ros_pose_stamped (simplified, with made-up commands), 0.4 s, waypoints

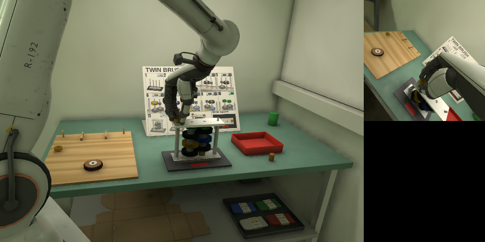R 587 151 167, 0 0 -100, 21 98 0, 17, tips 22 48 176, 33 86 177, 9 87 177, -14 57 90, -30 56 81. Base. Camera 8 -399 459, 69 63 -36, 69 -72 5
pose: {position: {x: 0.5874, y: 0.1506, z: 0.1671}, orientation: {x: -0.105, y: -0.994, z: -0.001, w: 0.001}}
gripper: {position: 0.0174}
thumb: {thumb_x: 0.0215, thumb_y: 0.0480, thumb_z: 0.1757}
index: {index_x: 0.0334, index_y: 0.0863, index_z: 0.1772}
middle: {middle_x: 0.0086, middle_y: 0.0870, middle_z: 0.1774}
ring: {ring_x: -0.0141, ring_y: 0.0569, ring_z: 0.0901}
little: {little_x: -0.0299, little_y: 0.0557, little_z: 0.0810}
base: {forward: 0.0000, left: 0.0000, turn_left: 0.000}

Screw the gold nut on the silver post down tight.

pose: {position: {x: 0.5860, y: 0.1519, z: 0.1685}, orientation: {x: -0.351, y: -0.936, z: -0.002, w: 0.000}}
gripper: {position: 0.0023}
thumb: {thumb_x: 0.0240, thumb_y: 0.0723, thumb_z: 0.1673}
index: {index_x: 0.0317, index_y: 0.0748, index_z: 0.1738}
middle: {middle_x: 0.0084, middle_y: 0.0744, middle_z: 0.1724}
ring: {ring_x: -0.0140, ring_y: 0.0579, ring_z: 0.0836}
little: {little_x: -0.0297, little_y: 0.0575, little_z: 0.0756}
base: {forward: -0.0001, left: 0.0000, turn_left: 0.000}
